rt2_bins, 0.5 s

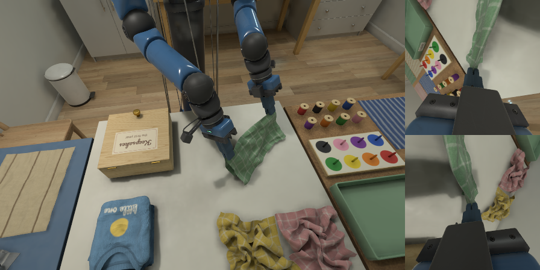R 551 70 110, 38 32 -86, 67 55 50, 2. L 398 252 111, 38 32 -87, -67 -56 -50, 2. Base. Camera 826 -25 609, -58 4 -81, 12 99 -4

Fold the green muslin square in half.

0 92 97 96 128 128 128 252 91 98 95 127 127 128 245 128 128 128
